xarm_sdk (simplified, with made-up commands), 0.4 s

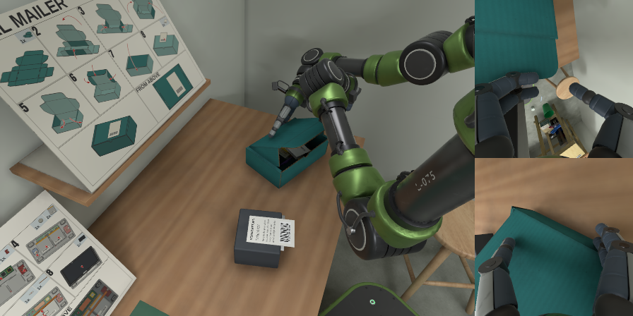R 647 -22 94, 7 50 -86, 54 -75 -39, 126, tips 0 -72 146, 12 71 147, -12 71 147. L 484 -117 192, 6 -37 -93, 9 -92 37, 42, tips 0 30 130, 12 -29 131, -12 -29 130. Camera 62 541 740, 59 -41 -70, -58 -82 -1
right.set_servo_cartesian([647.3, -21.8, 93.8, -155.5, -18.7, 27.3])
right.set_gripper_position(848)
right.move_thumb(0.0, -72.1, 145.9)
right.move_index(11.5, 70.9, 146.7)
right.move_middle(-11.5, 70.7, 146.8)
left.set_servo_cartesian([484.1, -116.6, 192.4, 158.0, -1.4, 6.0])
left.set_gripper_position(284)
left.move_thumb(0.0, 30.5, 129.7)
left.move_index(11.5, -28.8, 130.7)
left.move_middle(-11.5, -28.6, 130.1)

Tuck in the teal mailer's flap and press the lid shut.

right.set_servo_cartesian([646.1, -21.8, 93.9, -154.9, -18.8, 27.1])
right.set_gripper_position(846)
right.move_index(11.5, 70.8, 146.8)
right.move_middle(-11.5, 70.4, 147.1)
left.set_servo_cartesian([486.7, -115.9, 169.3, 158.0, -12.2, 5.9])
left.set_gripper_position(283)
left.move_thumb(0.0, 31.1, 129.7)
left.move_index(11.5, -28.7, 130.7)
left.move_middle(-11.5, -28.6, 130.0)
